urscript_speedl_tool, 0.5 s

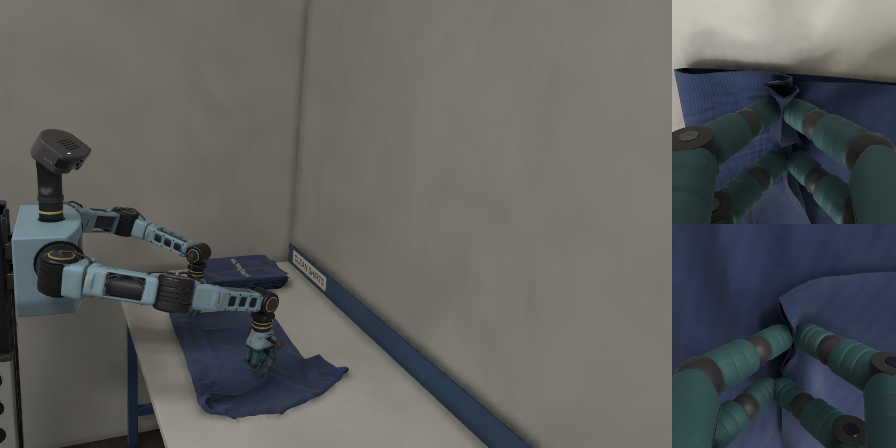R -149 919 1581, 0 100 0, -69 0 -72, 0, tips 18 -3 130, 19 13 130, -19 -1 129, -19 -12 130. L -442 923 1947, -10 99 -4, 92 11 36, 0, tips 19 6 132, 19 -9 133, -19 -5 133, -19 10 132. Base. Camera 1750, 2 27 96, 100 -9 0

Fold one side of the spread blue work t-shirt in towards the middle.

speedl(in_tool([0.002, -0.003, 0.004, 0.00, 0.00, 0.00]), a=5) # right
rq_move(255) # right
set_thumb([0.000, 0.000, 0.000]) # right
set_index([0.000, 0.000, 0.000]) # right
set_middle([0.000, 0.000, 0.000]) # right
set_ring([0.000, 0.000, 0.000]) # right
speedl(in_tool([-0.001, 0.004, 0.004, -0.12, 0.00, 0.00]), a=5) # left
rq_move(255) # left
set_thumb([0.000, 0.000, 0.000]) # left
set_index([0.000, 0.000, 0.000]) # left
set_middle([0.000, 0.000, 0.000]) # left
set_ring([0.000, 0.000, 0.000]) # left
set_base([0.000, 0.000, 0.000])
